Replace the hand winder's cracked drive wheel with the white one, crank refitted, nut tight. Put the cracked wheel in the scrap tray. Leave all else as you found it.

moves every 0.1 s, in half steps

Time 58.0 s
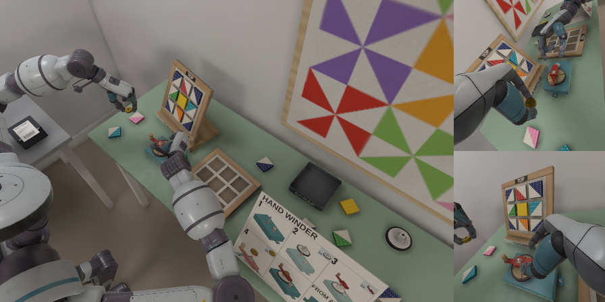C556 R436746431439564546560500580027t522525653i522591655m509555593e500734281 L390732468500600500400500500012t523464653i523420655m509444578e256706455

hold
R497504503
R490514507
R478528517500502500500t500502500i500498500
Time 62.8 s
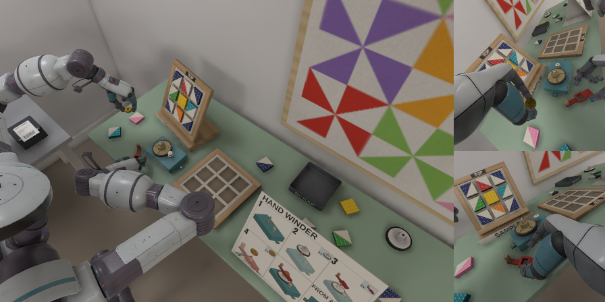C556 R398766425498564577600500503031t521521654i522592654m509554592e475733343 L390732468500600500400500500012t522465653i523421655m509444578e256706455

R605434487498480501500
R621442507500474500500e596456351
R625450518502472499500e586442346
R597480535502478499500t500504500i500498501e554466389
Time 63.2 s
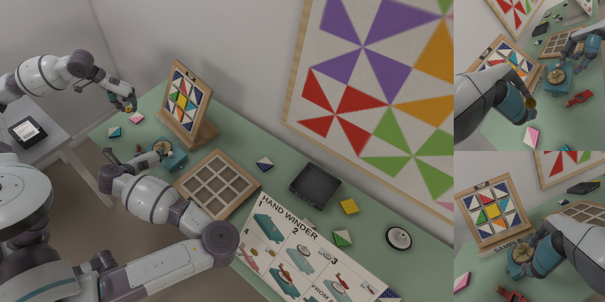C556 R421754425485565575598500519029t521524654i522592654m509555593e493727315 L390732468500600500400500500012t522465653i523421655m509444578e256707455

R547526557502488499500t500507500i500495501e511508467
R505554563t500505500i501491501e488534521
R491548551t500505500i501494500e484532530
R494526529t500505500i501493500e493516517
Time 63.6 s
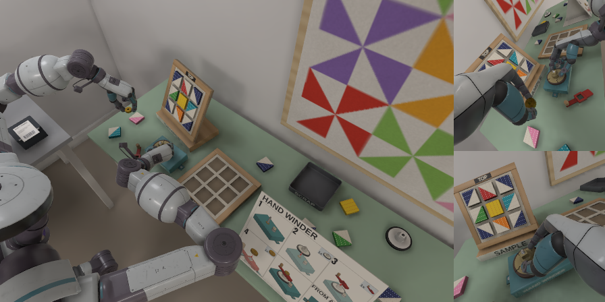C556 R426761436481565574597500524019t522530654i523584655m509555593e493730313 L390732468500600500400500500012t522465653i523421655m509444578e256706455

R499510509t500505500i501493500
Rt500500499i501493500
R498502501500498500500t500504499i501495499
R499502503t500511497i501490497m500500497
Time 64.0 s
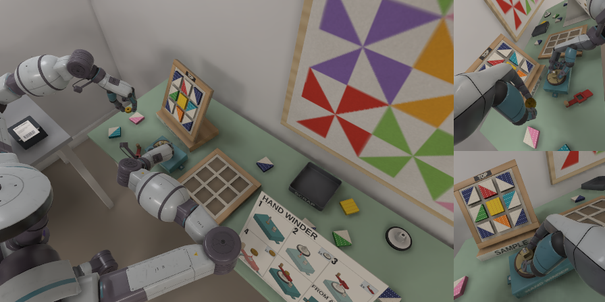C556 R426762437481564574597500525017t522530653i523581656m509555593e493730314 L390732468500600500400500500012t522465653i523421655m509444578e256706455

Rt501518496i502485495m500499496
Rt501519496i502483495
Rm500500496
R500500500m500500496
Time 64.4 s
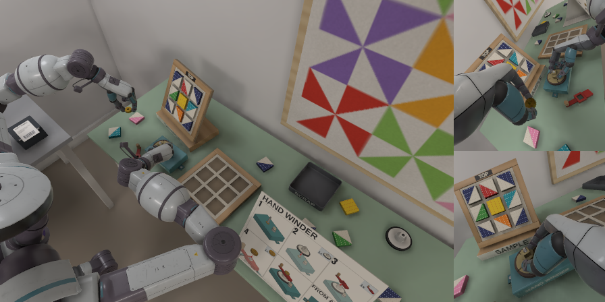C556 R426762437481564574597500525014t522532653i523580655m509554588e493730314 L390732468500600500400500500012t522465653i523421655m509444578e256706455

Rm500500496
Ri503483495m500500496
R500492500
R500476500m500500496
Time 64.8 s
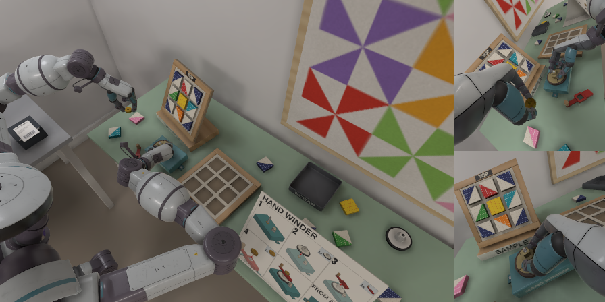C556 R426761437481564574597500525014t521533653i523580655m509554583e493730314 L390732468500600500400500500012t522465653i523421655m509444578e256706455

R500454500e502472506
R500438500m500501497e502460508
R501426497500502500500e506458505
R505420494502502499500e503456503
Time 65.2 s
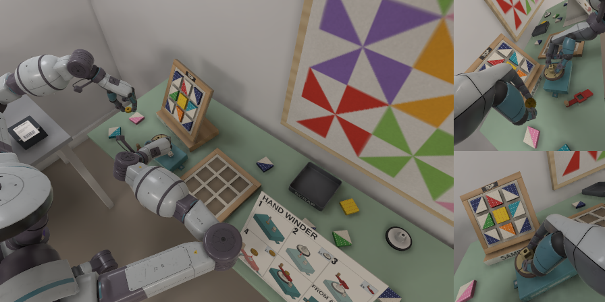C556 R426750437481564574597500525015t521533653i524580655m509555580e494724315 L390732468500600500400500500012t522465653i523421655m509444578e256706455

R520418477508512500500e511462488
R545422449520526502500t503518496m500501499e512478471
R564428424530538501500e517494455
R574430414534544502500e517502453
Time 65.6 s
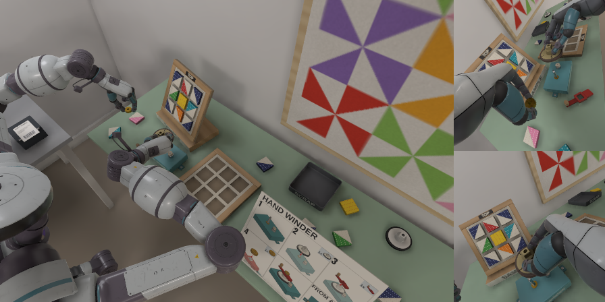C556 R434732428494554584600499508015t520533653i524580655m509556579e496718309 L390732468500600500400500500012t522465653i523421655m509444578e256706455

R582438420534546502500e510518459
R593448436532548501500e503566468
R605462455527548500500e489614478 Lt499488497
R620482476523546499500t504518496e476636484
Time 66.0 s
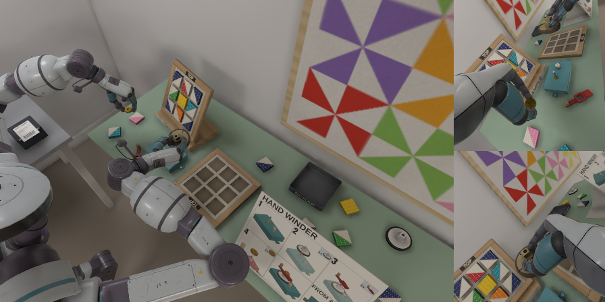C556 R455720414522535591597501476015t521533653i524580655m509556579e497731301 L390732468500600500400500500012t522465653i523421655m509444578e256706455

R629498496520544496500e466636492
R629512511515542495500e454632501
R627522524511538496500e443628513
R625530533509534495500e434620523
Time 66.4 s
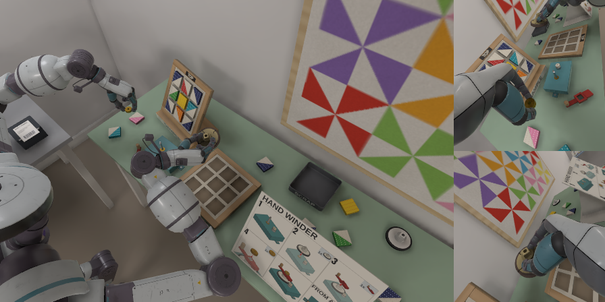C556 R483721415547527584587503450015t522533654i524580655m509556579e489757301 L390732468500600500400500500012t520465652i523421655m509444578e256706455

R625536539506532494500e426614533 Lt502489497
R622538544505530494500e418602546
R620542544503530495500e432572550
R622542542503530497500e462526545
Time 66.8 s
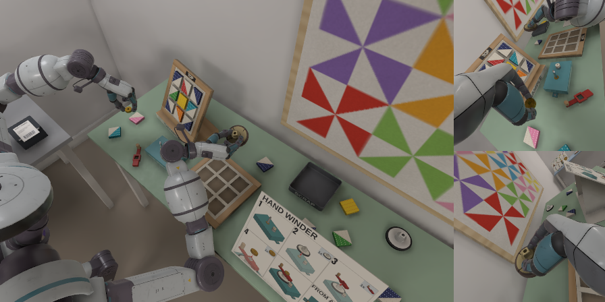C556 R510728423564524573575503433015t522533654i524580655m509556579e474776310 L390732468500600500400500500012t521465652i523421655m509444578e256706455

R622542536501530497500e487492540
R626540530500530500500e497474543
R633546524497532505500e498468547
R509510503498500501500t501518496
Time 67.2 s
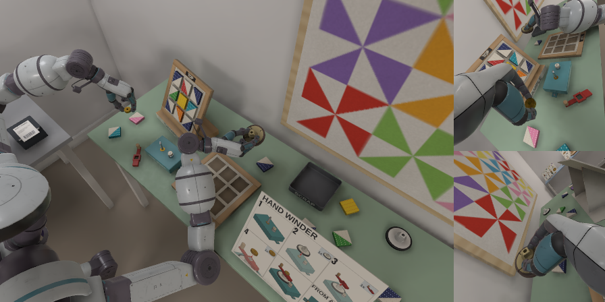C556 R523732426572523565567502425015t522533654i524580655m509556579e473775314 L390732467500600500400500500012t521465652i523421655m509444578e256706455

hold
hold
hold
hold
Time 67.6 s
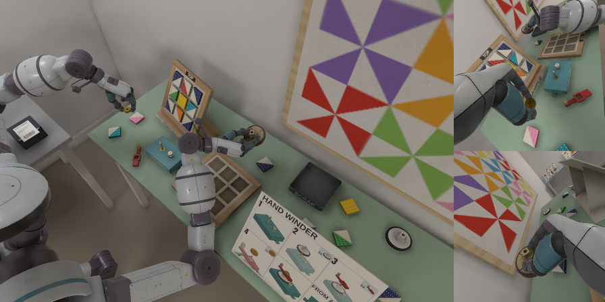C556 R523732426572523565567502426015t520533654i524580655m509556579e473775314 L389732467500600500400500500012t521465652i523421655m509444578e256706455

R508506504e508492498
Re515484493
R507506502t504518496e520478492
Re526472488
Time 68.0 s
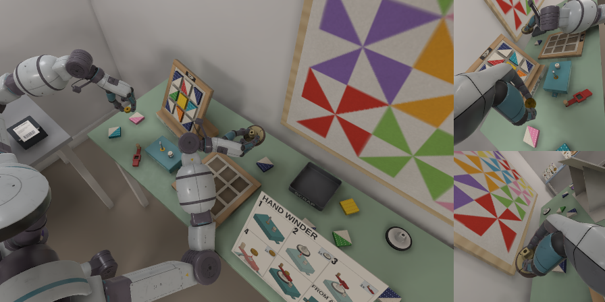C556 R523733427572524565567502426015t520533654i524580655m509556579e474774314 L390732468500600500400500500012t521465652i523421655m509444578e256706455

Lt502488497
hold
hold
hold
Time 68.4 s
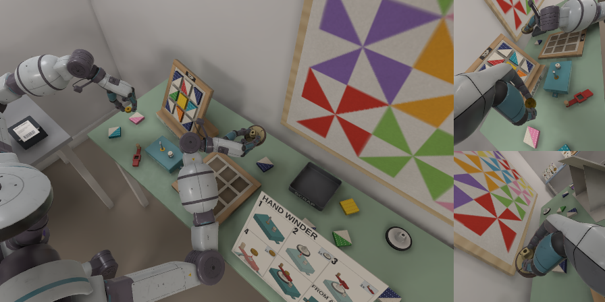C556 R524733427572524565567502426015t521533654i524580655m509556579e476772313 L390732468500600500400500500012t521465652i523421655m509444578e256706455

Re510490497
Re528466489
R500498500e541446483
Re543436483
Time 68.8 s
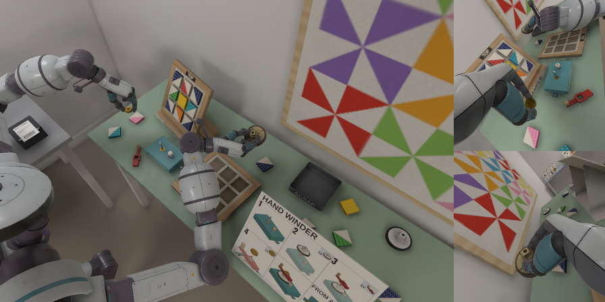C556 R524733427572523565567502425015t521533654i524580655m509556579e481765311 L390732468500600500400500500012t522465652i523421655m509444578e256706455

R500502500e541434483
Re537434484 L500500500
Re534434487
Re532432488
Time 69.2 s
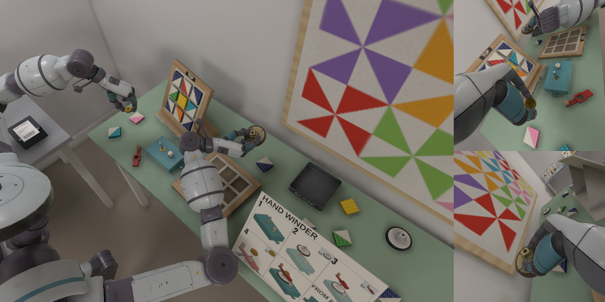C556 R524733427572523565566502425015t521533654i524580655m509556579e489752308 L390732468500600500400500500012t522465652i523421655m509444578e256706455

R499500498e529430491
Re525430492
Re517444495
hold
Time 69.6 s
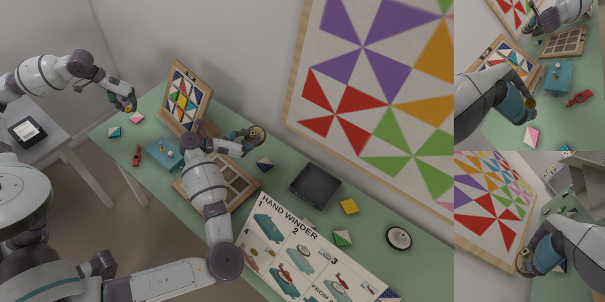C556 R524733426572523565566502425015t521533654i524580655m509556579e494738306 L390732468500600500400500500012t522465652i523421655m509444578e256706455

hold
hold
R515500502499506504500e493516511
R536500501499512511500e484532524
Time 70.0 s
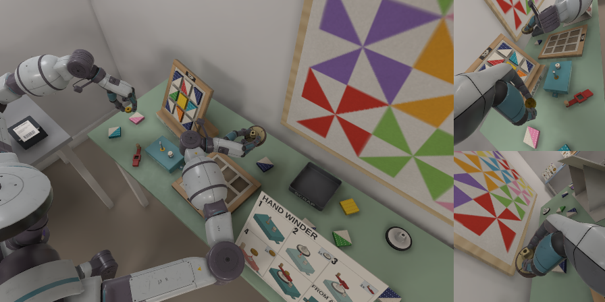C556 R525733426573524564565503424015t521533654i524580655m509556579e494739307 L390732468500600500400500500012t522465652i523421655m509444578e256706455

R568500504500524519500e470548545
R595498502501534525500e455550570
R614504496501542529500e447534587
R624510487499546530500
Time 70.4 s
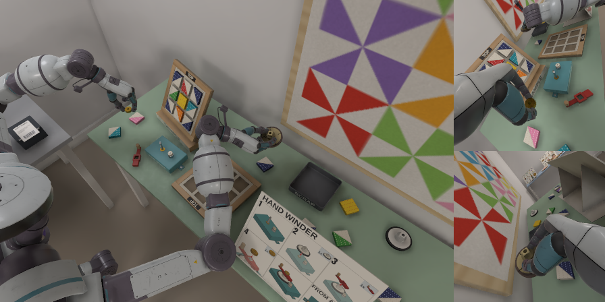C556 R544734426580538547546513412015t521533654i524580655m509556579e485747320 L390732468500600500400500500012t522465652i523421655m509444578e256706455

R624516474494544527500
R618518462493542523500t504518495
R608522442489538520500e492440542
R597528426486532517500e501450523
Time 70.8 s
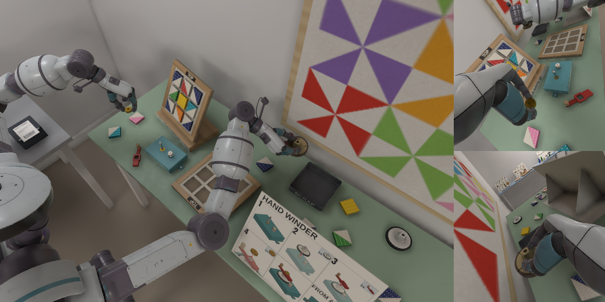C556 R569740417581555520515513402015t522533653i524580655m509556579e481737334 L390732468500600500400500500012t522465652i523421655m509444578e256706455

R586532411483526514500e508466504
R574538408483522512500e508480493
R559546421486518509500
R543558443489512505500
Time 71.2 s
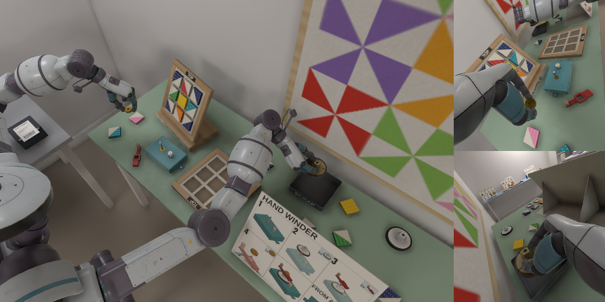C556 R584749398577564500497503400015t522533653i524580655m509556579e482732334 L390732468500600500400500500012t522465652i523421655m509444578e256706455

R522552470492506502500
R507540489
R500520500
hold
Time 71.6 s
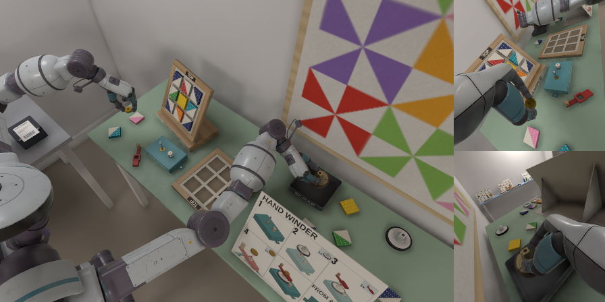C556 R587758394576565495495499400015t522533653i524580655m509556579e481735334 L390732468500600500400500500012t522465652i523421655m509444578e256706455

hold
hold
R501518497 Lt503488497i502513496
R503536495
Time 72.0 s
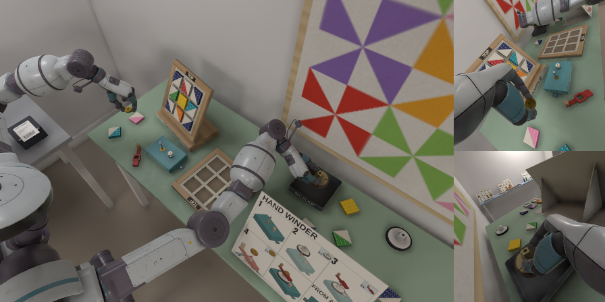C556 R587759394576565496495499400015t522533653i524580655m509556579e481735334 L390732468500600500400500500012t522465653i523421655m509444578e256706455

R504558492
R506564494
R503554497
R500530500
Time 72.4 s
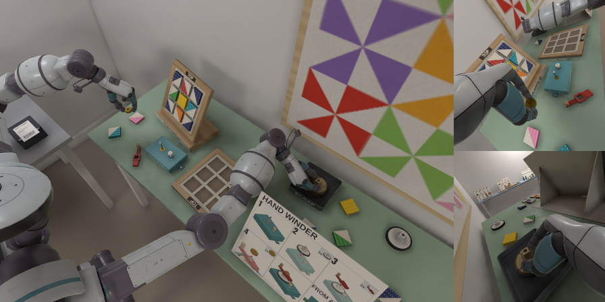C556 R588771392576565495495499400015t522533653i524580655m509556579e480740334 L390732468500600500400500500012t523465653i523421654m509444578e256706455

R498512501
Lt500487497i502512497
hold
hold
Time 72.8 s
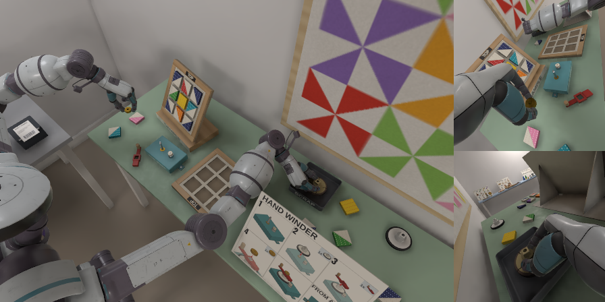C556 R588772392576564496495499400015t523533653i524581655m509556579e479741334 L390732468500600500400500500012t523465653i523421655m509444578e256706455

R500502500t501509498i501491498
R498502501t500499500i500499500
Ri500501500
R496498499
R489484499t499500500i500501500
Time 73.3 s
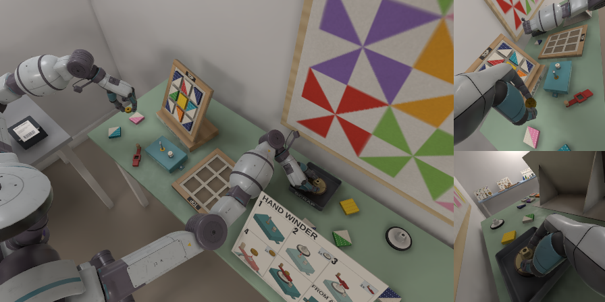C556 R587772392576565495495499400018t523531654i524583656m509556579e480742334 L390732468500600500400500500012t523465653i523421655m509444578e256706455

R482464501t500499500e514494483
R469432508504504499500t500495500i499505500m500500501
R458406519508506500500t499492500i498508499m500499506
R456396541515512502500i499508499m500500507e483454545
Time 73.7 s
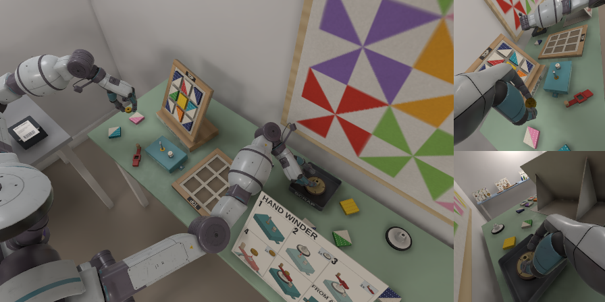C556 R581759394577564496493502400024t523527654i523587655m509556580e482739331 L390732468500600500400500500012t523465653i523421655m509444578e256706455

R461402556521518502500t499497500m500500507e459438584
R466402567523516501500t499500500m499500507e452418590
R471396570521508500500m499499506e462398573
R485380559513492496500m500499505e487402533
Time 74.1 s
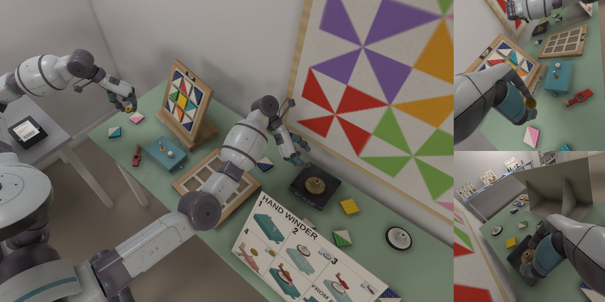C556 R574738408576565499484518403029t522524654i522592655m508555590e474723347 L390732468500600500400500500012t523465653i523421655m509444578e256706455

R499372544505474494500i499499500m500500502e509434495
R515372529494454494500m500500502e536470460
R529372518485440492500e551488436
R538374507480428489500e566496409
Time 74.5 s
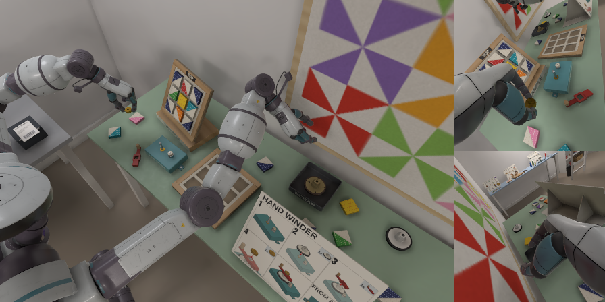C556 R577711416576563519513515402028t521524654i522591655m508555593e479712342 L390732468500600500400500500012t523465653i523421655m509444578e256706455

R543376497477416486500e575502389
R544388480481408485500e581508362
R543408464488404487500
R540434446495402491500
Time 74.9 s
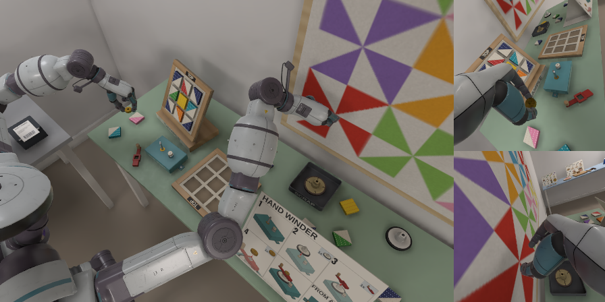C556 R585687415557562554569499427028t521525654i522591655m508555593e494713316 L390732468500600500400500500012t523465653i523421655m509444578e256707455

R533458431502400493500e552544335
R526480423510406497500e536544346 Lt500488497i502513496
R521496418515414500500
R516504428515426502500
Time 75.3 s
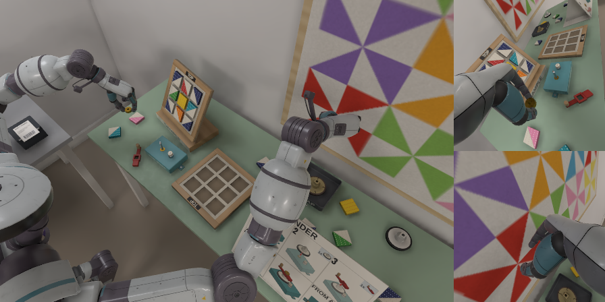C556 R589681402513559580599499484028t521525654i522591655m508555593e502720287 L390732467500600500400500500012t522465653i524421655m509444578e256707455

R512508444513446502500
R506508467509466503500
R502504485
R501502496
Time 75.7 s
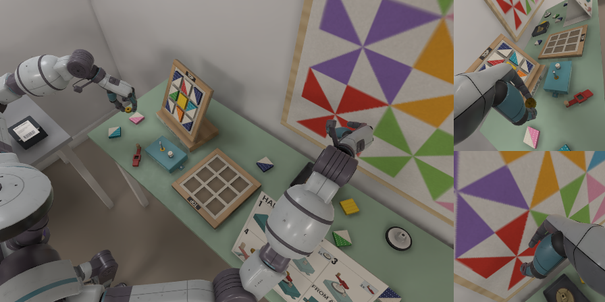C556 R589682394490553584599500511028t521525654i522591655m508555593e502723280 L390732468500600500400500500012t522465653i524421654m509444578e256706455

R501502497502500499500
hold
hold
R500498500
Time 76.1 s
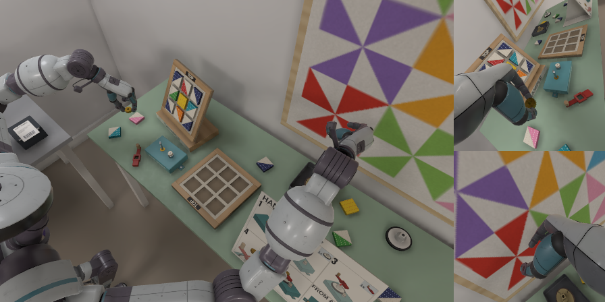C556 R590682393490553585599500511028t521525654i522591655m508555593e502724280 L390732468500600500400500500012t522465653i524421654m509444578e256706455

hold
R499498503
hold
hold
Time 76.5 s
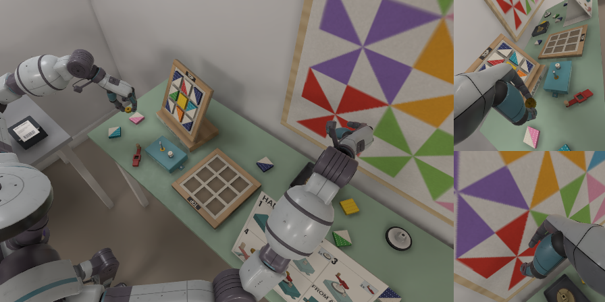C556 R589682394490553585599500511028t521525654i522591655m508555593e502723280 L390732468500600500400500500012t522465653i524421654m509444578e256706455

hold
B501499500
B501497500
R502500499 B501494500
B502491500
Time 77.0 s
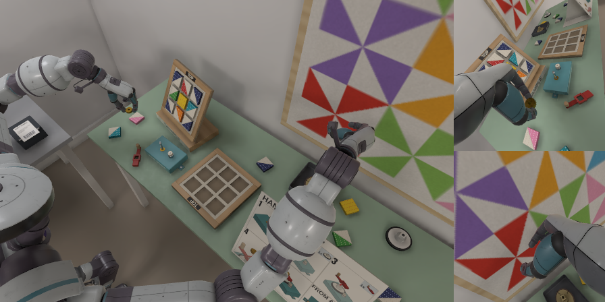C556 R591682393491553584599500511028t521525654i522591655m508555593e503723280 L391732467500600500400500500012t522465653i524421654m509444578e257706455

B503488500
B503485500
B504481500
B505478500
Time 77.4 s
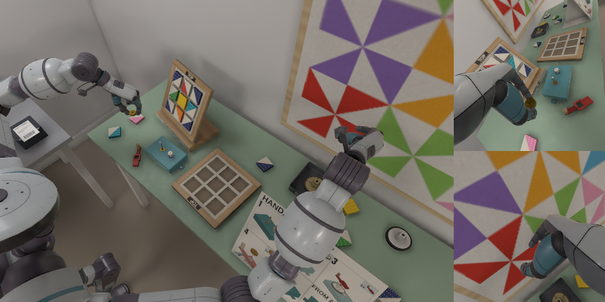C556 R596682388491553584599500511028t521525654i522591655m508555593e508723275 L397732462500600500400500500012t522465653i524421654m509444578e262706451

B505475500
B505473500
B506471500
B507469500
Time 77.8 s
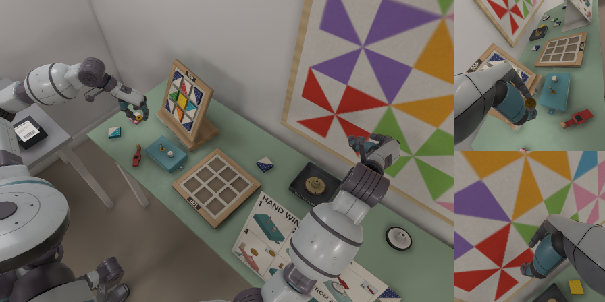C556 R605682380491553585599500511028t521525654i522591655m508555593e517723268 L406732454500600500400500500012t522465653i524421654m509444578e270706443

B507467500
B507465500
B508463500
B508461500
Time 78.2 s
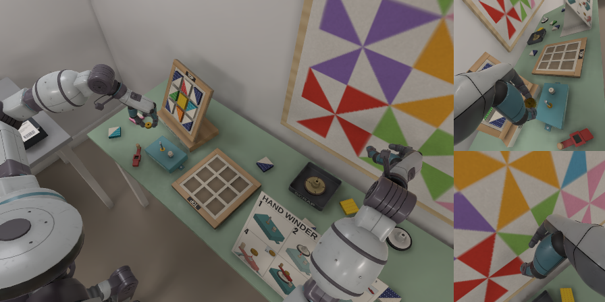C556 R617682370491553585599500511028t521525654i522591655m508555593e528723258 L417732444500600500400500500012t522465653i524421654m509444578e282706433

B508461500
B508460500
B509460500
B509459500
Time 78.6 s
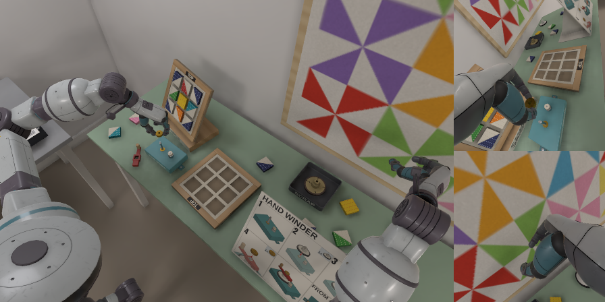C556 R630682358490553585599500511028t521525654i522591655m508555593e541723246 L430732432500600500400500500012t522465653i524421654m509444578e295706421

B508460500
B508460500
B508460500
R498498501 B508461500
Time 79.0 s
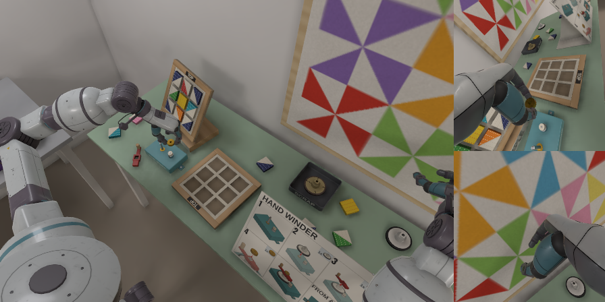C556 R643682347490553585599500511028t521525654i522591655m508555593e554723235 L443732421500600500400500500012t522465653i524421654m509444578e308706410

B508463500
B508464500
B507466500
B507467500
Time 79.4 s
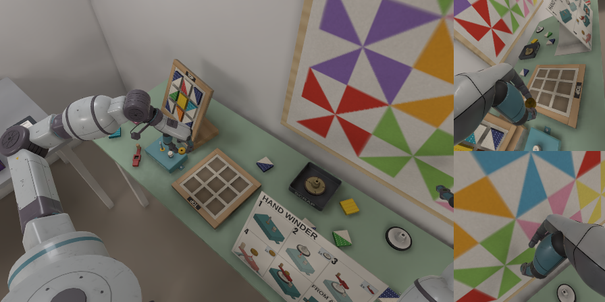C556 R654682337490553585599500511028t521525654i522591655m508555593e565723224 L455732411500600500400500500012t522465653i524421654m509444578e319706399

B506470500
B506472500
B505475500
B505477500
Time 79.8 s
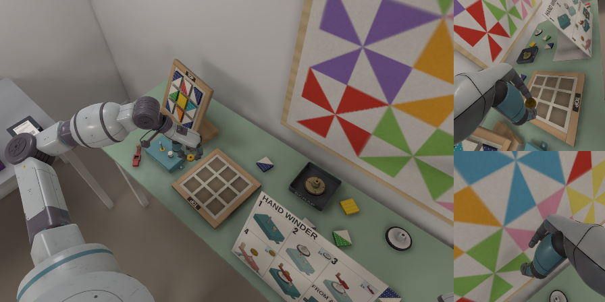C556 R663682329490553585599500511028t521525654i522591655m508555593e575723216 L464732403500600500400500500012t522465653i524421654m509444578e329706391

B504480500
B504483500
B503486500
B502489500
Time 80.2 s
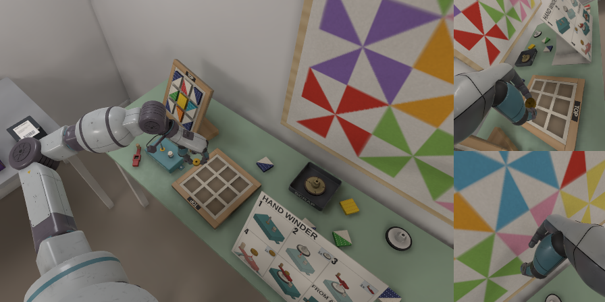C556 R668682324490553585599500511028t521525654i522591655m508555593e580723211 L469732398500600500400500500012t522465653i524421654m509444578e334706386

B501492500
hold
hold
hold
